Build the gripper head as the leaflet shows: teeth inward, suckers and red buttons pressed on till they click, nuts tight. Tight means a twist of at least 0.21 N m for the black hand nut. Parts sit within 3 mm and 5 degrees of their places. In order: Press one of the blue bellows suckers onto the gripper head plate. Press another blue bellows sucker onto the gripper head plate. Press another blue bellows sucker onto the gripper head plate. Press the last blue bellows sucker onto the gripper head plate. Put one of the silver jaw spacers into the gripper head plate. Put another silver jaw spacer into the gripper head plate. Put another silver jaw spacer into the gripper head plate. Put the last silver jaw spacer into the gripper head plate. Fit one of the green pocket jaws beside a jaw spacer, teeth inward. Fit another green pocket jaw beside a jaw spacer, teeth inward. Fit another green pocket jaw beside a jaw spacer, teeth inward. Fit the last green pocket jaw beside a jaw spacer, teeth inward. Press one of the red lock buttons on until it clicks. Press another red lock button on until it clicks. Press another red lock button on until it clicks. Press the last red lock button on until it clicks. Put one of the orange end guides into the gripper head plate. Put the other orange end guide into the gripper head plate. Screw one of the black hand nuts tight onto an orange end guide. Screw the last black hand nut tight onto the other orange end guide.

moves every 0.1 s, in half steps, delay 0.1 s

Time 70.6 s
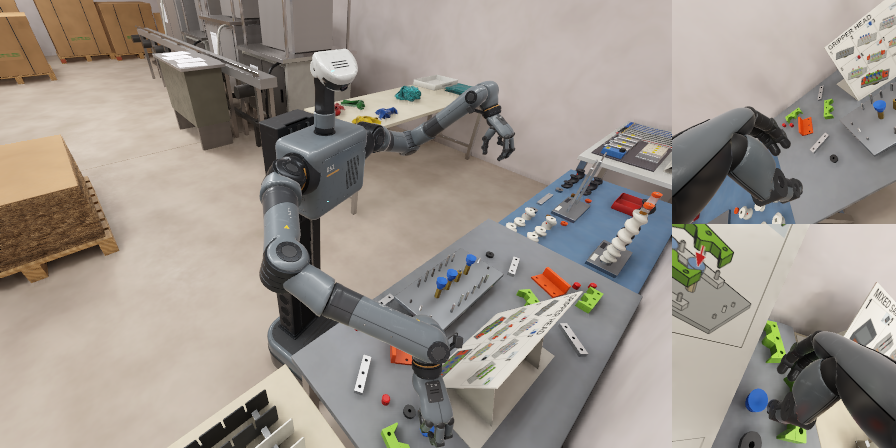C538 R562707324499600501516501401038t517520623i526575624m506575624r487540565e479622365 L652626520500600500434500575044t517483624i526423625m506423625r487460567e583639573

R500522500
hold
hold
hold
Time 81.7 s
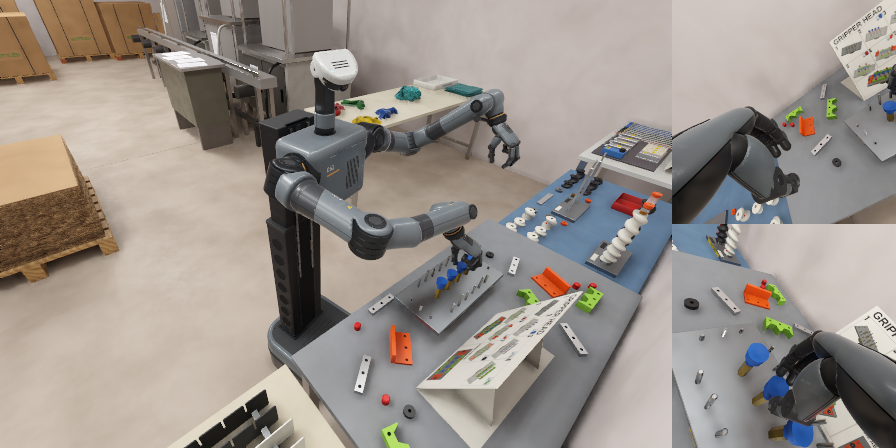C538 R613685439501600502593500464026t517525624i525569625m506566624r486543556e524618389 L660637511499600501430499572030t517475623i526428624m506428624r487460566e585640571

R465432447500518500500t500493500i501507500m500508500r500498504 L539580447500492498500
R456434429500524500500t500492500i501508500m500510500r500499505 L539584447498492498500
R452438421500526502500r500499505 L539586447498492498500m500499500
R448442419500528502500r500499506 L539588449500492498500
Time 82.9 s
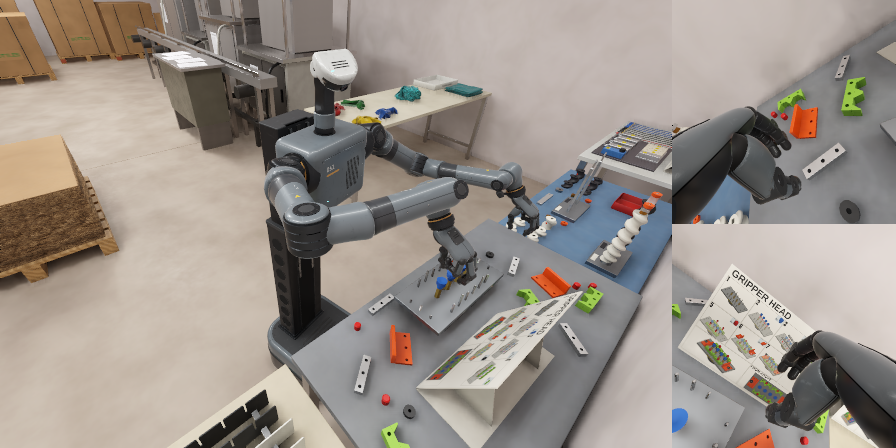C538 R580651391502600501557500418044t517516624i526577625m506577625r487540566e486597367 L683692482500600500420499560037t517480624i526426625m506426625r487460566e591655547

R428460424500532502500 L525592467500494498500
R424460426500532502500 L519582474
R422460428500530502500 L512570482500496498500
R419462432500530502500 L506556492
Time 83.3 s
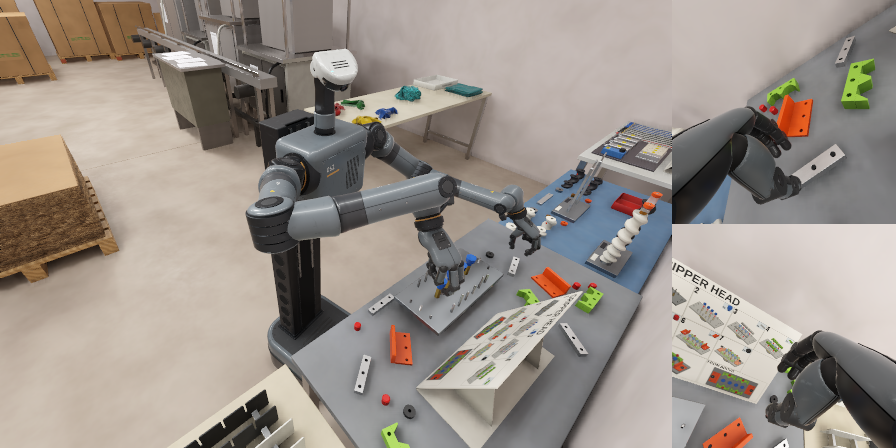C538 R564642375502600500537500407044t517516624i526577625m506577625r487540566e470593366 L687709477500600501418499557037t517480624i526426625m506426625r487460566e592658537

R417464434500532502500 L502542498
R413464434500532502500 L500524500
R413466436500530502500
R411466440500530502500
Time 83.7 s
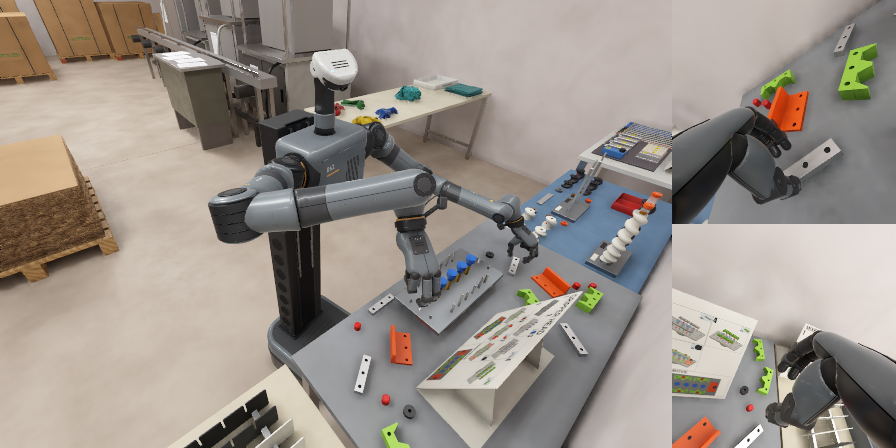C538 R544634360502600500512500401044t517516624i526577625m506577625r487540566e454589368 L688715476500600501418500557037t517480624i526426625m506426625r487460566e591659535

R411468442502530502500
R409470442500530502500
R409472444500530502500
R407474446500530502500
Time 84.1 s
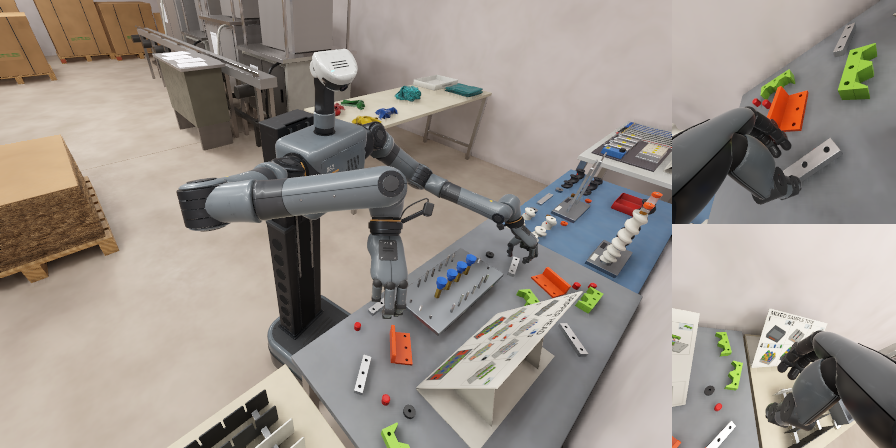C538 R527628349501600500492500400044t517516624i526577625m506577625r487540566e439587374 L688715476500600501418500557037t517480624i526426625m506426625r487460566e591659535

R409478448500530502500
R419484454500526502500
R433492462500522502500
R451504471500516502500
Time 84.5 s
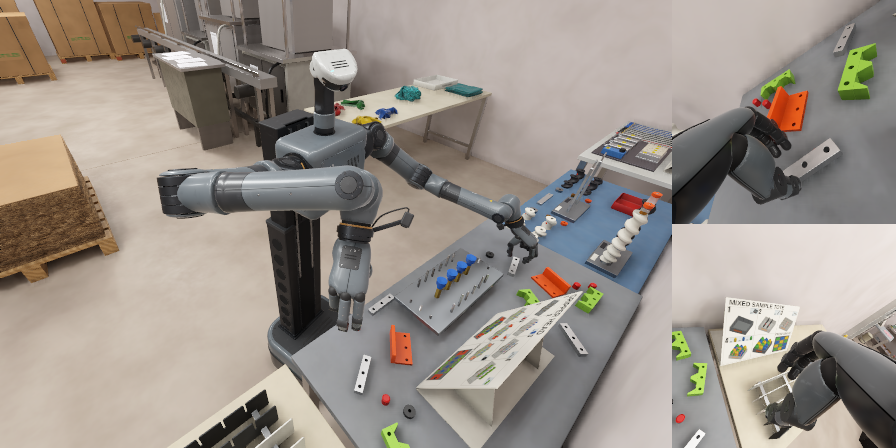C538 R510625339501600500473500404044t517516624i526577625m506577625r487540566e429586381 L688715476501600501418500557037t517480624i526426625m506426625r487460566e591659535

R466510479500510502500
R482508490500506500500
hold
hold
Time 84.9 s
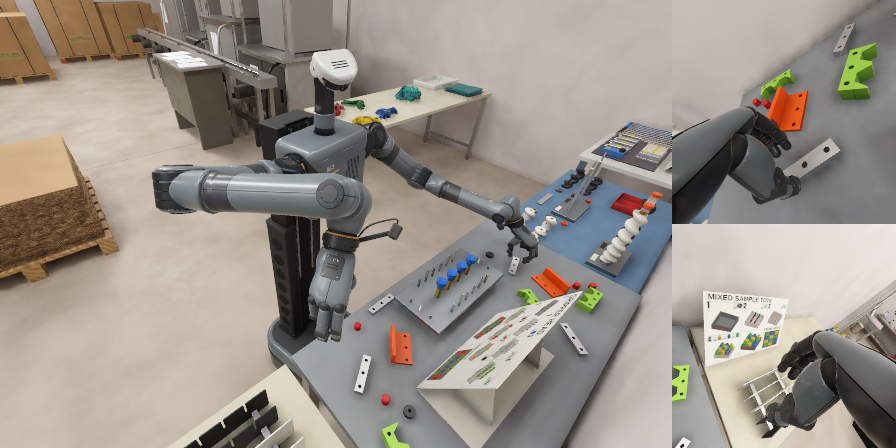C538 R505626336500600500468501405044t517516624i526577625m506577625r487540566e426586383 L688715476501600501418500557037t517480624i526426625m506426625r487460566e591659535

hold
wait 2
R502500500
hold
hold
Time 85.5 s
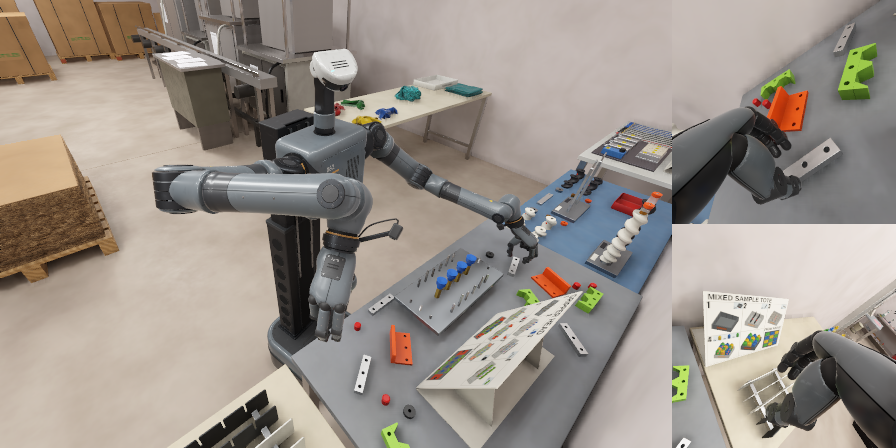C538 R505626336500600500468500405044t517516624i526577625m506577625r487540566e427586383 L688715476501600501418500557037t517480624i526426625m506426625r487460566e591659535

hold
L500512500
L502526500498502502500
L502532500
L500532502500500500500
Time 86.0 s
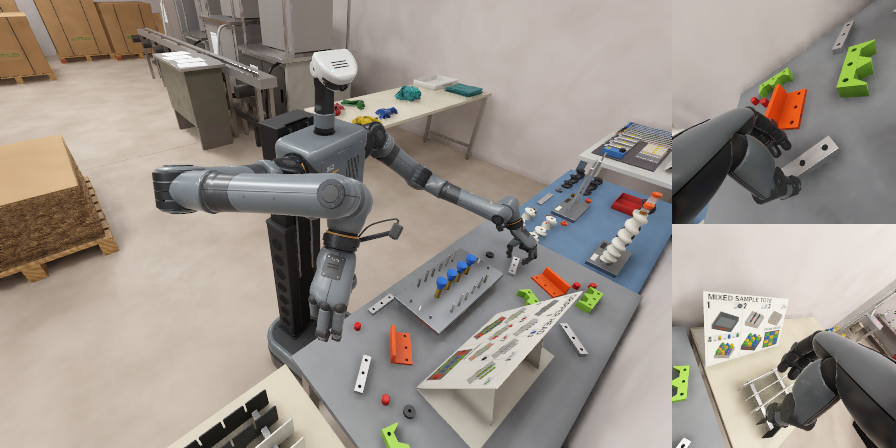C538 R505626336500600500468500405044t517516624i526577625m506577625r487540566e427586383 L688719476500600500418500557037t517480624i526426625m506426625r487460566e591660533

L500526500
L498518500
L500508500
hold
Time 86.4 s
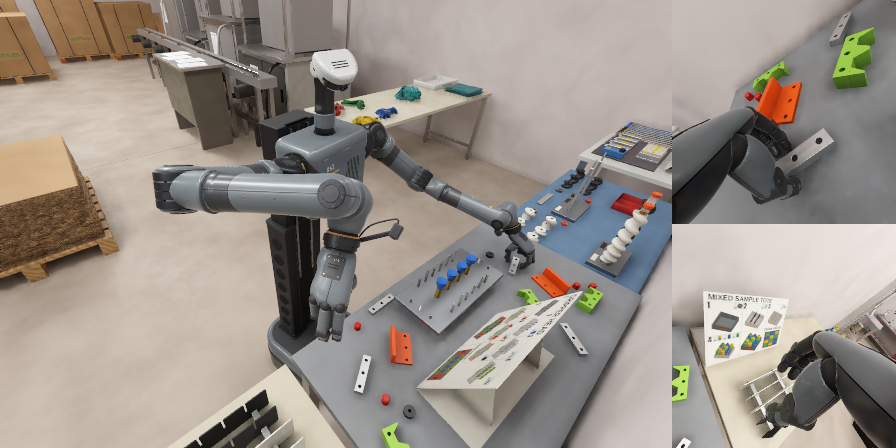C538 R505626336500600500468500405044t517516624i526577625m506577625r487540566e427586383 L688724476500600500418500557037t517480624i526426625m506426625r487460566e591660531

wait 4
L500500502
hold
hold
hold
Lt500494500i499507500m500505500
hold
Lt500494500i499507500m500505500
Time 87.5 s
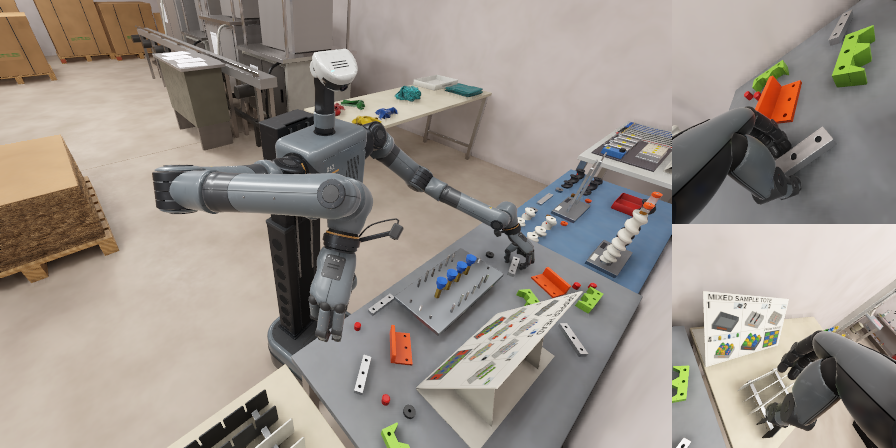C538 R505626336500600500468500405044t517516624i526577625m506577625r487540566e427586383 L688724477500600500418500557032t517477624i526429625m506428625r487460566e591660532

Lt500495500i499507500m500506500
Lt500496500i499507500m500505500
Lt500496500i500502500m500506500
Lt500501500i500501499m500506500
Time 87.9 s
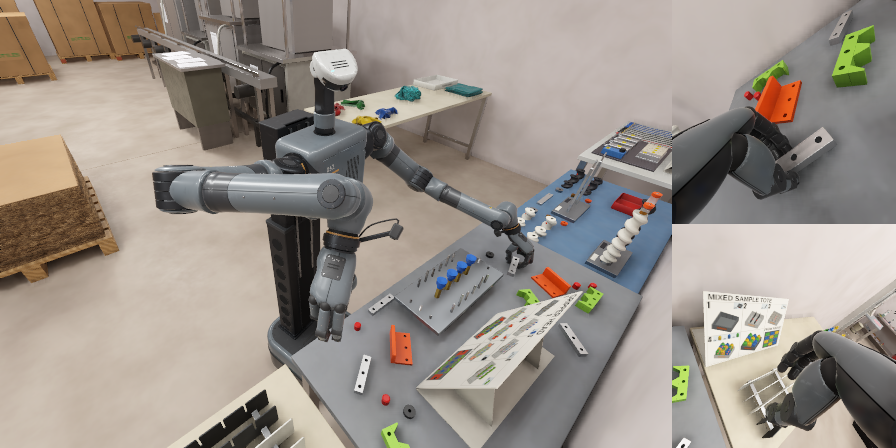C538 R505626336500600500468500405044t517516624i526577625m506577625r487540566e427586383 L688724476500600500418500557021t517473624i525436626m506435625r487460566e591660532

Lt500493498i499507498m500503499
Lt502481494i499514496m500508496r500500498
Lt503469489i499518495m500511494r500500497
L500498502t504467487i499518494m500513494
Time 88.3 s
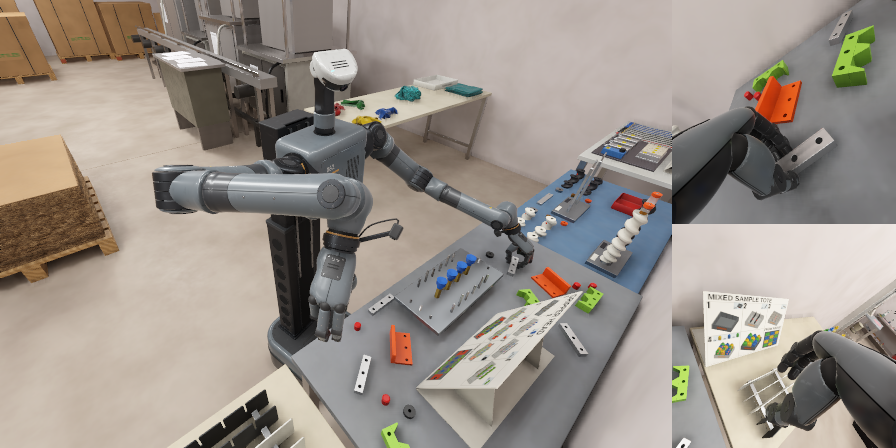C538 R505626336500600500468500405044t517516624i526577625m506577625r487540566e427586383 L688724477500600500418500557019t517473624i525438625m506437625r487460566e591660532

Lt504467487m500513494r500500497
L500492500i499518493r500500497
L500482500
L500466500r500500497
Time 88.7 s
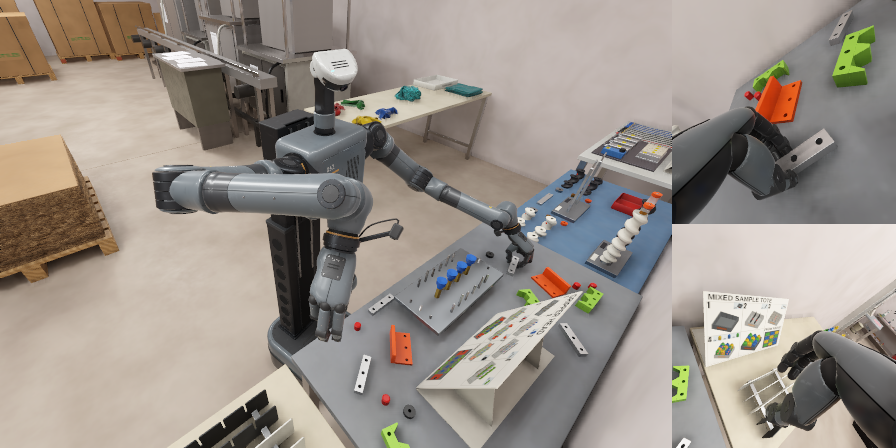C538 R505626336500600500468500405044t517516624i526577625m506577625r487540566e427586383 L688723477500600500418500557018t516472624i525438625m506437624r487460562e591660532

L500448500
L498450500
Lt505468487r500499498
L500494500
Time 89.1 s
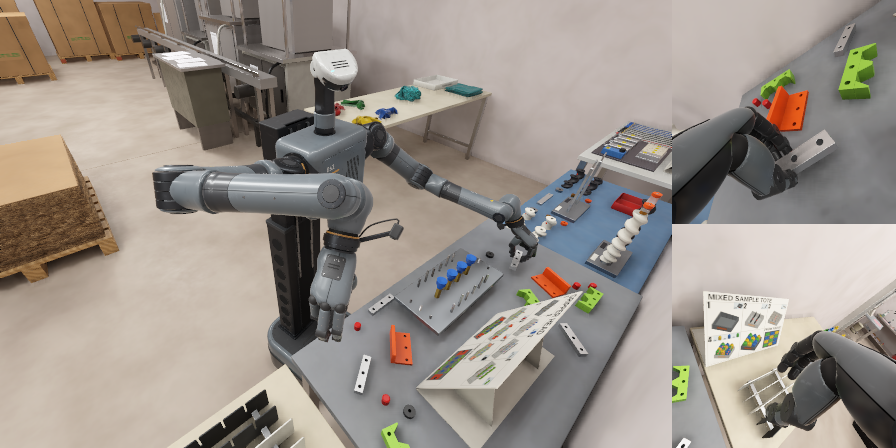C538 R505626336500600500468500405044t517516624i526577625m506577625r487540566e427586383 L688714477500600500418500557018t516472624i525438625m506437624r487460559e591659535

hold
Lr500499499
hold
L498496500
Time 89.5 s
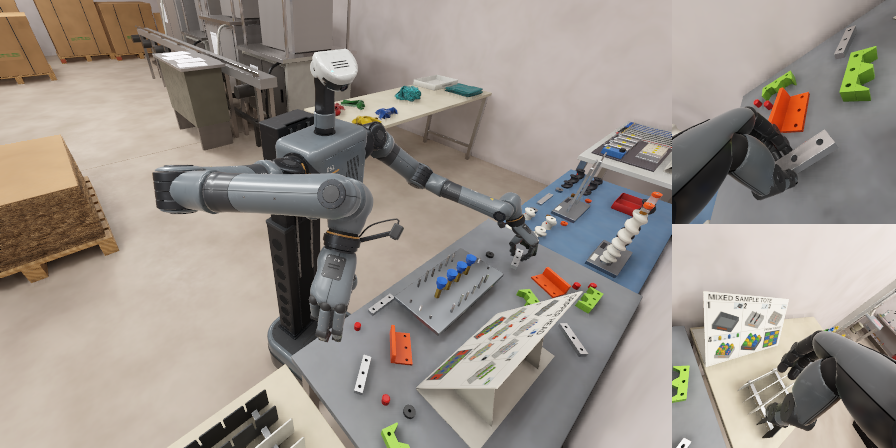C538 R505626336500600500468500405044t517516624i526577625m506577625r487540566e427586383 L688714477500600500418500557018t516472624i525438625m506437625r487458557e592659535

L492478496
L486456490500502500500
L470442477500504500500
L453438465500506500500
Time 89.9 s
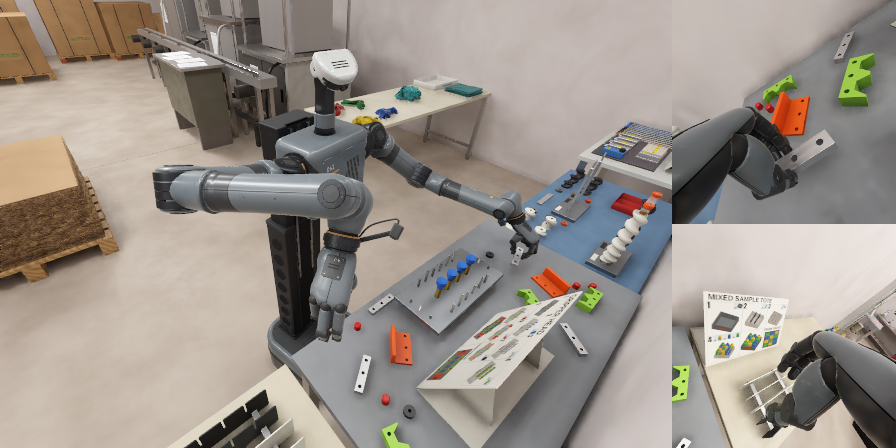C538 R505626336500600500468500405044t517516624i526577625m506577625r487540566e427586383 L686708475500600500418500558018t516472624i525438625m506437625r487458557e591659538

L439442455498508500500
L431446448498510500500t506468487r500499499
L425454446500510502500
L423460442500510502500
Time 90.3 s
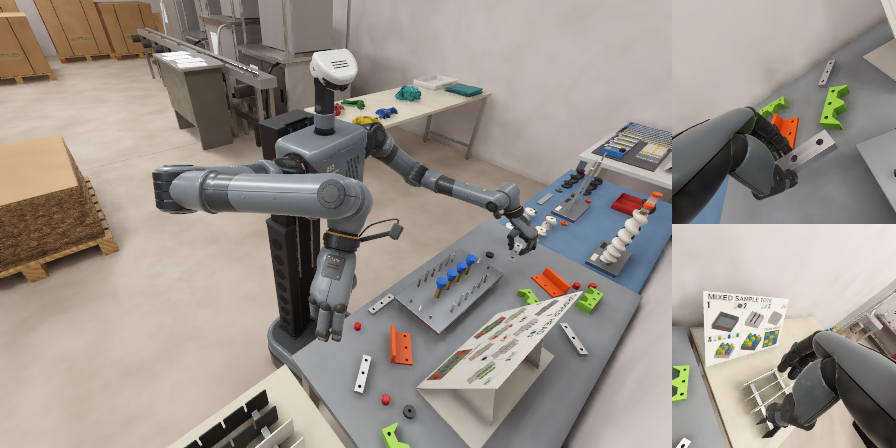C538 R505626336500600500468500405044t517516624i526577625m506577625r487540566e427586383 L673696465501600499422501563018t516472624i525438625m506437625r486457557e589660541

L423466440498510502500
L421470438498510502500
L421474438498510500500
L421476440498512500500e496506486
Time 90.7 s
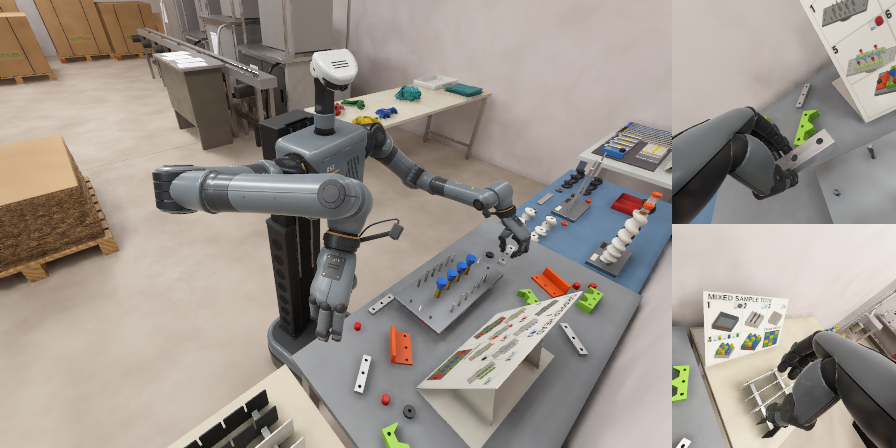C538 R505626336500600500468500405044t517516624i526577625m506577625r487540566e427586383 L656689452500600498427501568018t517472624i525437625m506437624r486457556e587663539

L421482440498512502500e498506484
L425488442498510502500
L435498451500508502500
L449506461500506500500
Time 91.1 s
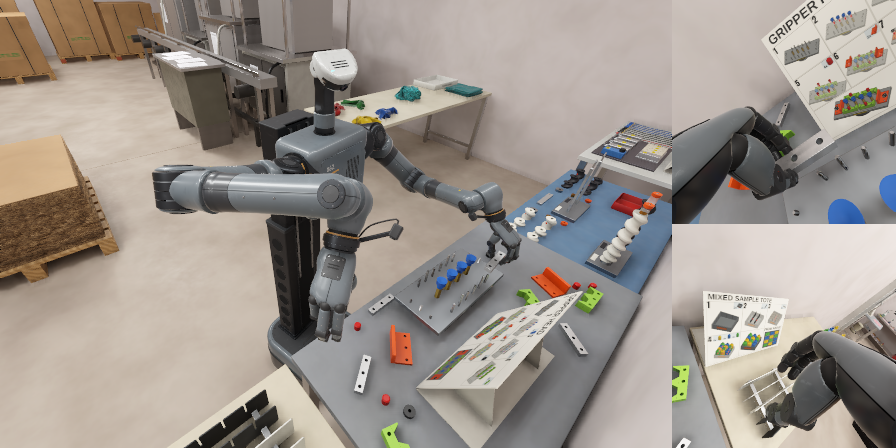C538 R505626336500600500468500405044t517516624i526577625m506577625r487540566e427586383 L640685439500600497432502574018t517471624i525437625m506437624r486457556e586665535

L470520477498504500500
L488530492
L498522500
hold
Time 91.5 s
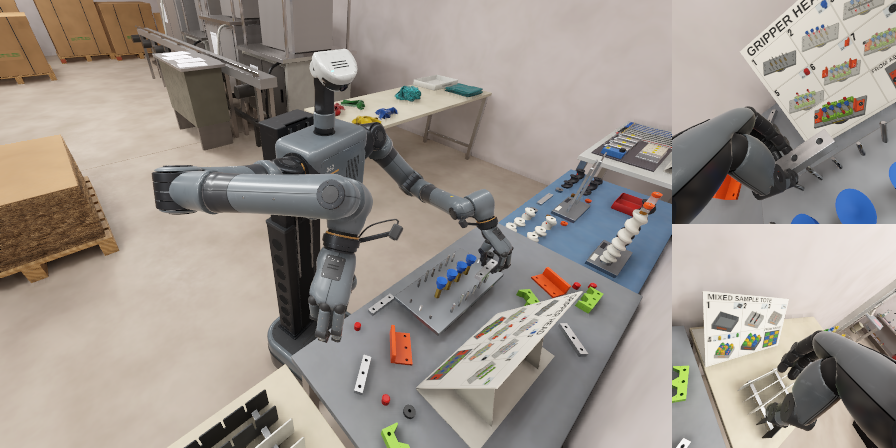C538 R505626336500600500468500405044t517516624i526577625m506577625r487540566e427586383 L635690435500600497434502575018t517471624i525437625m506437624r486457556e584667534

hold
hold
L500510502502504500500
L502522502502506502500
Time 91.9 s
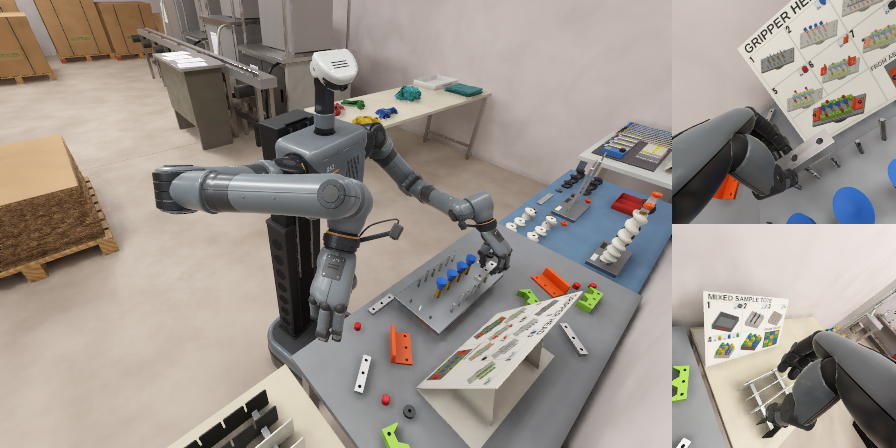C538 R505626336500600500468500405044t517516624i526577625m506577625r487540566e427586383 L635691435500600497435502576018t517471624i525437625m506437624r486457556e584667534

L502522502
L500514500
L500512500
L498512500
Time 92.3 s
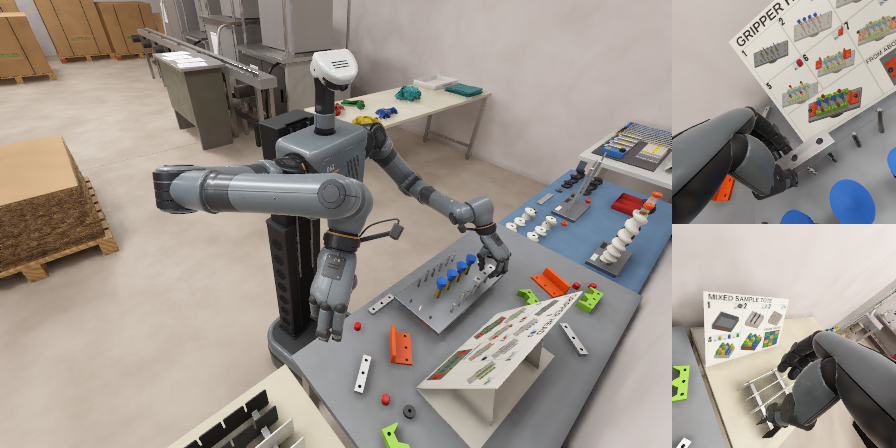C538 R505626336500600500468500405044t517516624i526577625m506577625r487540566e427586383 L635695435499600498436501577018t517471624i525437625m506437624r486457556e583668534

hold
hold
hold
L500514500
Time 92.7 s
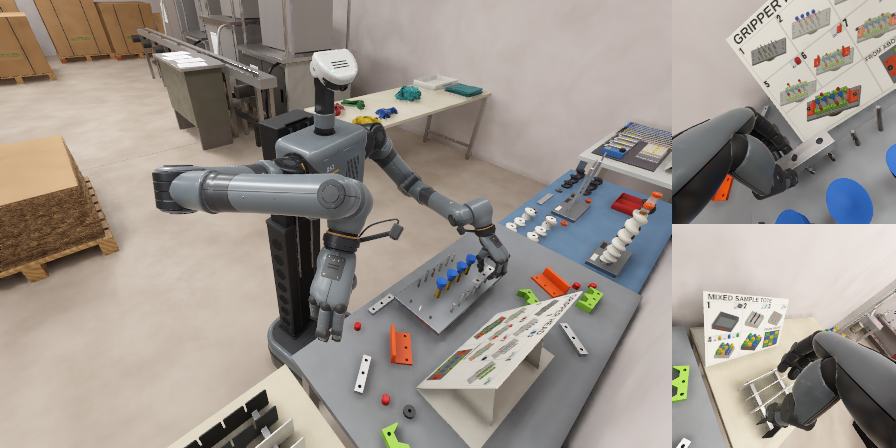C538 R505626336500600500468500405044t517516624i526577625m506577625r487540566e427586383 L635696435499600498436501577018t517471624i525437625m506437624r486457556e583668534

L500528500
L498536502
L498534500
L498534502
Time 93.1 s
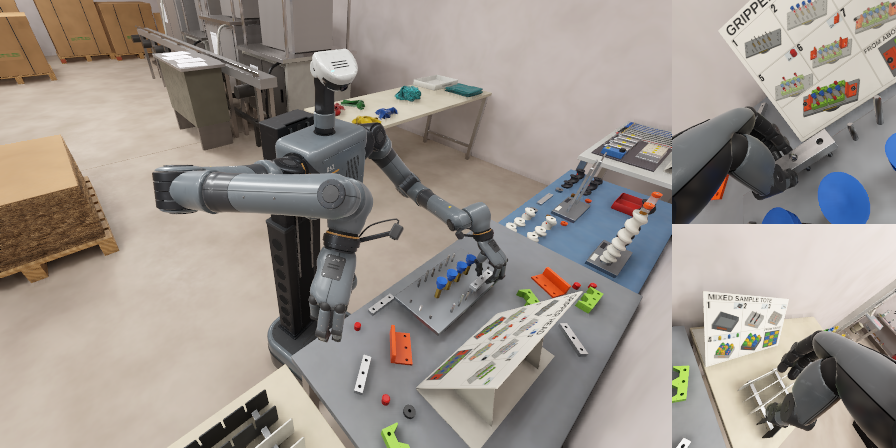C538 R505626336500600500468500405044t517516624i526577625m506577625r487540566e427586383 L635704435499600498436501577018t516471623i525437625m506437625r486457556e581669535

L498532502
L498526500
L498520500
hold
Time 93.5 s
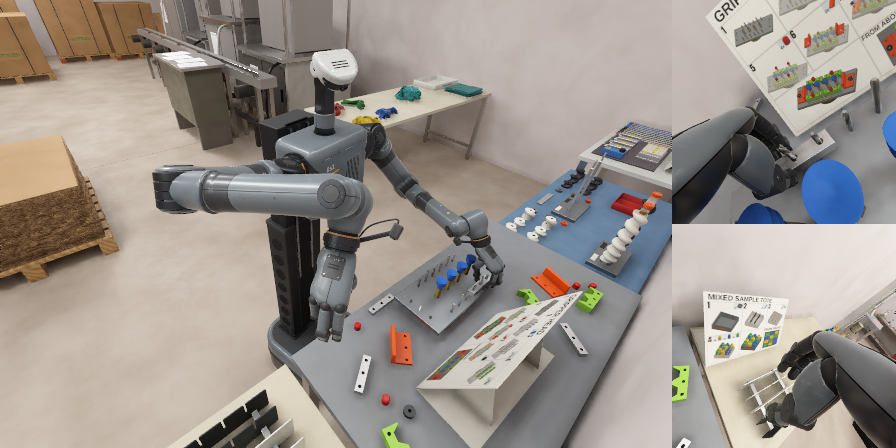C538 R505626336500600500468500405044t517516624i526577625m506577625r487540566e427586383 L634709435499600497436501577018t516471623i525437625m506437625r486457556e580671535

hold
L498502502
hold
Lt505476492i499515495m500511495
Lt502492498i500505499m500504499
Lt500501500i500499500m500499500
Lt500501500i500499500m500499500
Lt500502500i500499500m500498500
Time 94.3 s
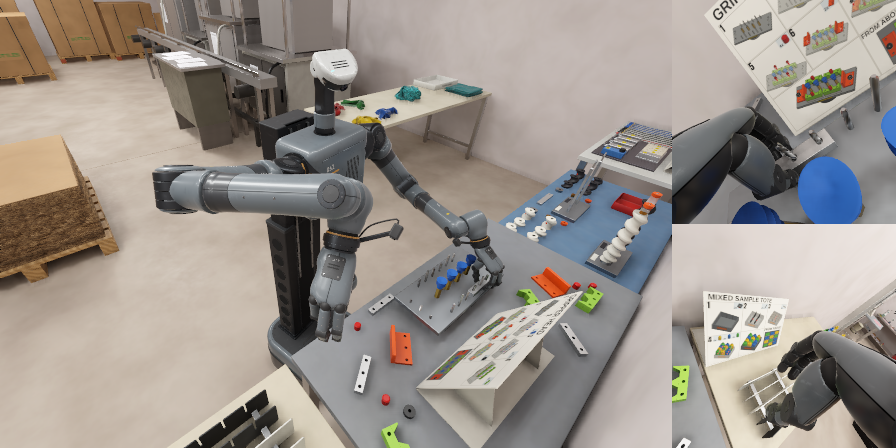C538 R505626336500600500468500405044t517516624i526577625m506577625r487540566e427586383 L634709435499600497436501577022t516473624i525435626m506435625r486457556e579671535

Lt500502500i500498500m500498500
Lt500505499i501494499m500495499r500501502
L500500500t500507500i501492499m500494500r500501505
Li501494499m500496500r500501505
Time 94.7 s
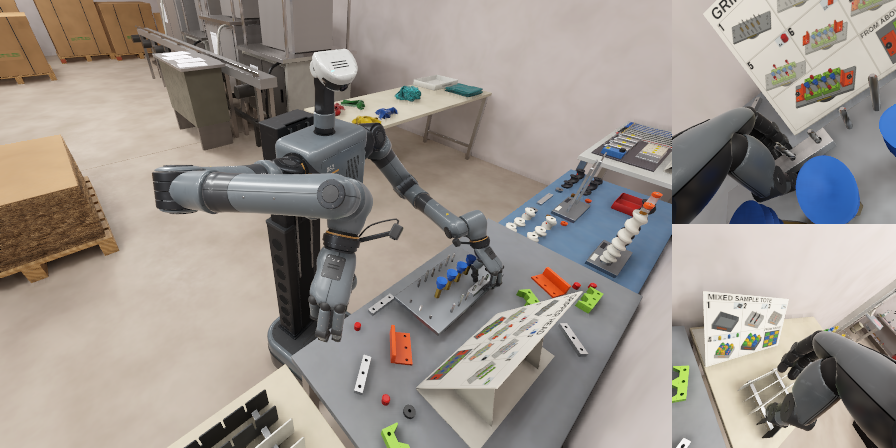C538 R505626336500600500468500405044t517516624i526577625m506577625r487540566e427586383 L634709435499600498436501577031t516477623i526430625m506430624r487458558e579671535

Lt500503500i500498499m500499500r500501505
L500496500t501501500i500501500r500501505
L500476500r500501504
L500450502t500498500i500501500r500501503
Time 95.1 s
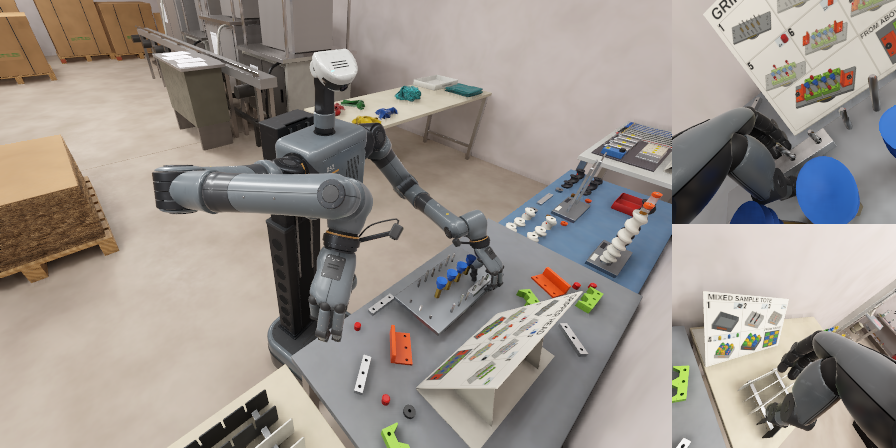C538 R505626336500600500468500405044t517516624i526577625m506577625r487540566e427586383 L634707435499600498436501577035t517480623i526428625m506429625r487459565e580670535

L500424506500502498500
L500410514502504500500r500500501
L501404528502506500500
L499406542500510500500
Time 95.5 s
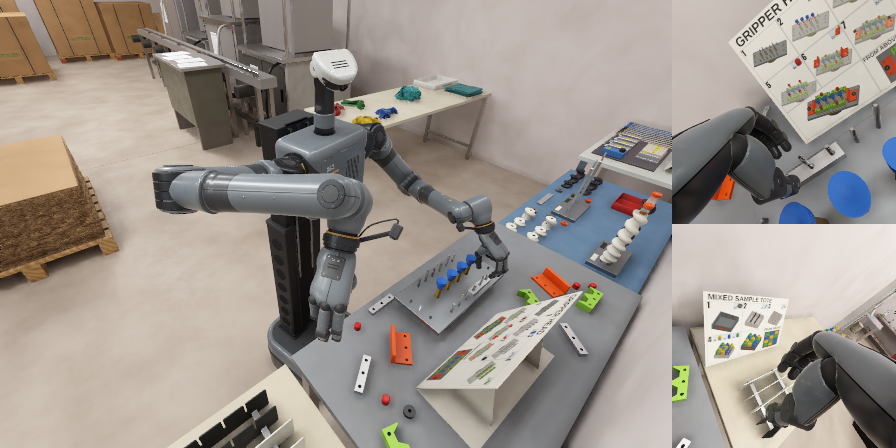C538 R505626336500600500468500405044t517516624i526577625m506577625r487540566e427586383 L634689438499600498438501578033t517478623i526429624m506429625r487460566e584666537

L499408556502514500500
L499412562502514502500
L499414564502514502500
L499414566502516500500
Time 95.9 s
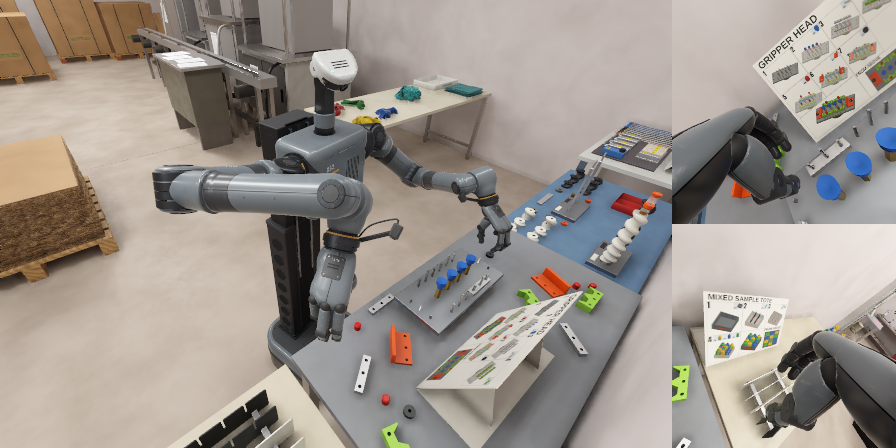C538 R505626336500600500468500405044t517516624i526577625m506577625r487540566e427586383 L634670451499600498446501584032t517478623i526429624m506429625r487460566e587660545

L498416568502516500500
L498418570502516500500
L498420572502518500500
L498422574502518502500
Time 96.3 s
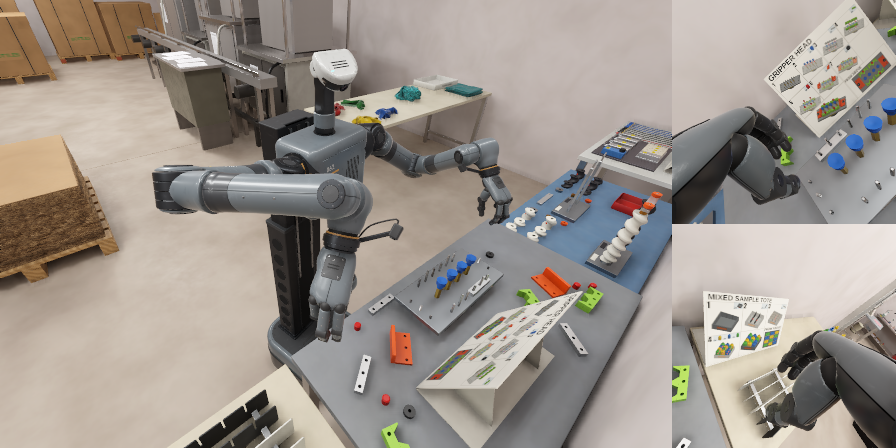C538 R505626336500600500468501405044t517516624i526577625m506577625r487540566e427586383 L634652465500600499457501590032t517478623i526429624m506429625r487460566e589654553

L500424574502518502500
L500424576502518500500
L498426576502518500500e505460532
L498432576502518502500e501440552
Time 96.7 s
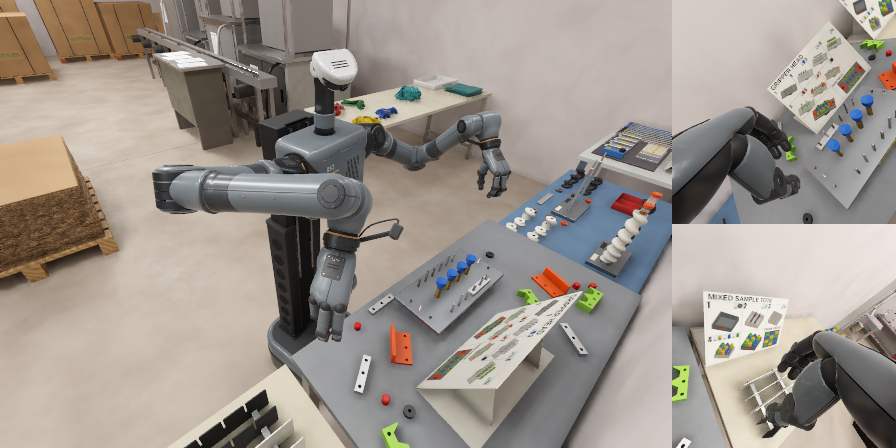C538 R505626336500600500468501405044t517516624i526577625m506577625r487540566e427585383 L633636481500600500469500595032t517478623i526429624m506429625r487460566e590648559

L498442568502516502500e497440554
L499454560500512500500e493452542
L501470546500510500500e489466534
L501486534500508500500e490480522
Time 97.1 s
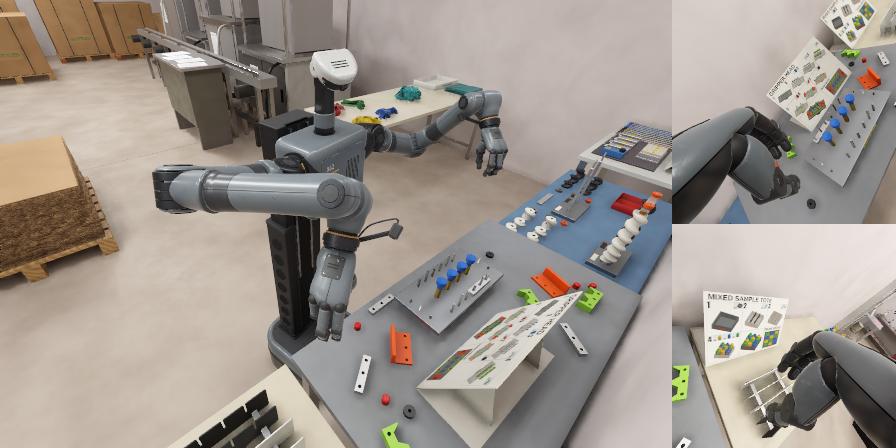C538 R505626336501600500468500405044t517516624i526577625m506577625r487540566e427585383 L633626494500600500479500598032t517478623i526429624m506429625r487460566e588637568

L500496520
hold
L500500500
hold
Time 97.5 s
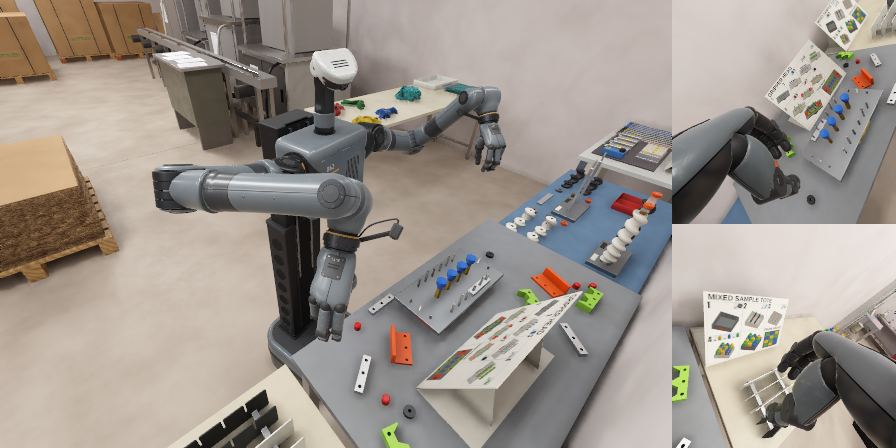C538 R505626336500600500468500405044t517516624i526577625m506577625r487540566e427585383 L633626496500600500480500598032t517478623i526429624m506429625r487460566e587637570

hold
hold
R504500504500498500500
R526504517500492500500
R561512541500480496500
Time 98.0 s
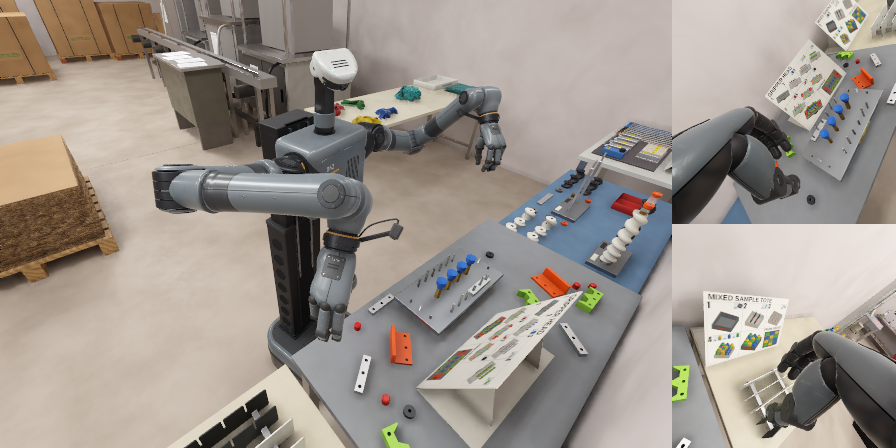C538 R506626337500600500469500405044t517516624i526577625m506577625r487540566e427585382 L633626496500600500480500598032t517478623i526429624m506429625r487460566e587637570

R600518574500468494500
R628522611500456492500e563500461
R639524647500446492500e577488462 L502500502
R628524679500438492500e589480468
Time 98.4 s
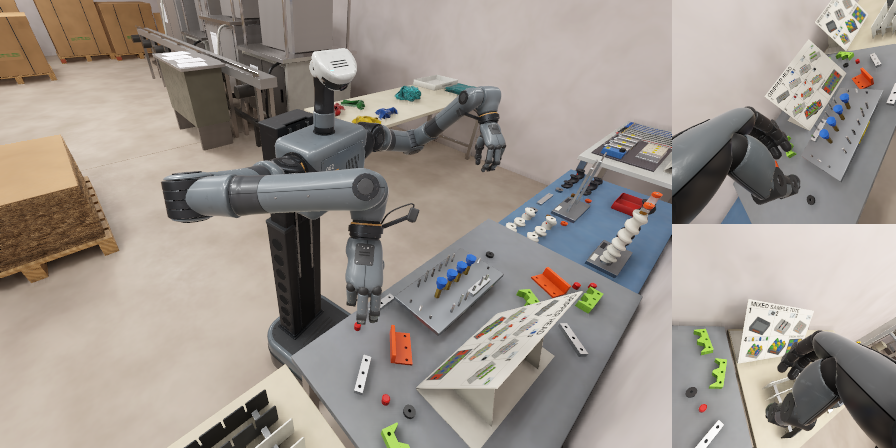C538 R532631360505600501501501400044t517516624i526577625m506577625r487540566e440585374 L633626496500600500480500598032t517478623i526429624m506429625r487460566e587637570

R600530698500436496500e595472476 L500500502
R564534699498438498500e596464488
R530538685498442502500e592460500
R503540656498450506500e580460508
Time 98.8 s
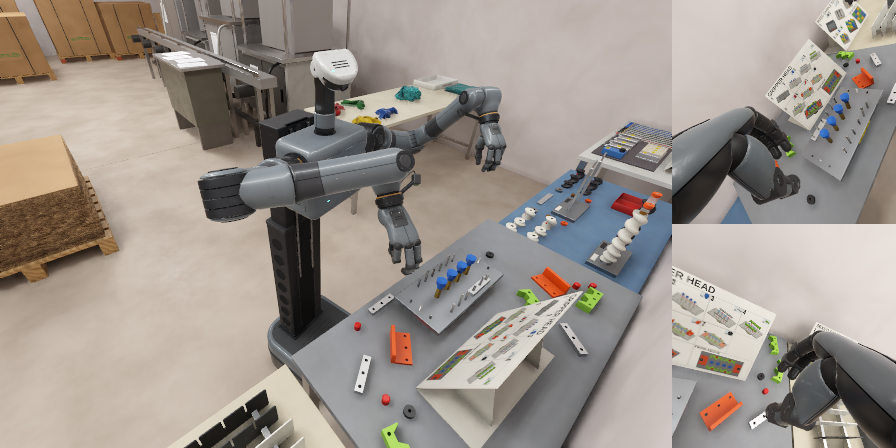C538 R547637397506600502541499409044t517516624i526577625m506577625r487540566e461578371 L633626497500600500480500598032t517478623i526429624m506429625r487460566e587637570

R485538620498460506500e564464513
R480530582498472506500e544472513
R485518544500484504500e524484509
R492506516500492502500
